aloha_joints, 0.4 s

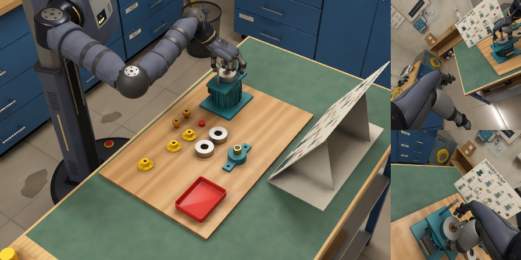R joints 81 26 -81 104 48 -85 72, 562 -29 156, 0 0 -100, 100 9 0, 64, tips 15 8 124, 24 86 126, 6 87 125, -10 40 66, -21 39 60. L joints 84 87 -47 130 93 -88 34, 392 328 331, 0 0 -100, -99 17 0, 96, tips 15 12 123, 21 -106 124, 4 -106 125, -13 -107 122, -28 -104 102. Torso joints 724. Base. Camera 908 -1399 1261, -23 68 -70, 96 29 -3
[1.466, 1.520, -0.818, 2.272, 1.628, -1.536, 0.600, 1.00, 0.015, 0.012, 0.123, 0.021, -0.106, 0.124, 0.004, -0.106, 0.125, -0.013, -0.107, 0.122, -0.028, -0.104, 0.102, 1.411, 0.446, -1.419, 1.812, 0.840, -1.479, 1.248, 0.66, 0.015, 0.008, 0.124, 0.024, 0.086, 0.126, 0.006, 0.087, 0.125, -0.010, 0.040, 0.066, -0.021, 0.039, 0.060, 0.724, 0.000, 0.000, 0.000]

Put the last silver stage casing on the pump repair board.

[1.466, 1.519, -0.817, 2.270, 1.628, -1.536, 0.599, 1.00, 0.015, 0.012, 0.123, 0.021, -0.106, 0.124, 0.004, -0.106, 0.125, -0.013, -0.107, 0.122, -0.028, -0.104, 0.102, 1.386, 0.447, -1.433, 1.808, 0.810, -1.459, 1.257, 0.56, 0.015, 0.010, 0.124, 0.024, 0.081, 0.125, 0.006, 0.079, 0.125, -0.010, 0.041, 0.066, -0.021, 0.039, 0.060, 0.724, 0.000, 0.000, 0.000]
